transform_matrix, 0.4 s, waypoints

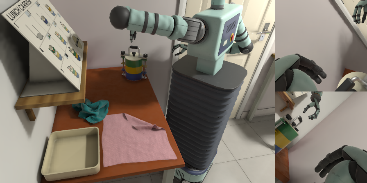R 302 -173 120, 59 41 -70, 58 39 72, 22, tips 13 22 105, 18 56 106, 4 56 105. L 448 141 283, 1 0 -100, -39 92 0, 33, tips 13 -17 105, 18 -62 105, 3 -62 105. Base. Camera -336 1055 753, 51 -63 -59, -77 -63 1
right matrix: -0.566 0.576 0.590 0.302 0.824 0.390 0.411 -0.173 0.007 0.719 -0.695 0.120; gripper: 0.022; thumb: 0.013 0.022 0.105; index: 0.018 0.056 0.106; middle: 0.004 0.056 0.105
left matrix: -0.921 -0.389 0.015 0.448 -0.389 0.921 0.004 0.141 -0.015 -0.002 -1.000 0.283; gripper: 0.033; thumb: 0.013 -0.017 0.105; index: 0.018 -0.062 0.105; middle: 0.003 -0.062 0.105
base: 0.000 0.000 0.000

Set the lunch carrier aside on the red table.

right matrix: -0.566 0.576 0.589 0.302 0.824 0.389 0.411 -0.173 0.008 0.719 -0.695 0.120; gripper: 0.021; thumb: 0.012 0.022 0.105; index: 0.017 0.056 0.105
left matrix: -0.914 -0.405 0.006 0.437 -0.405 0.914 0.000 0.136 -0.006 -0.003 -1.000 0.283; middle: 0.003 -0.061 0.105
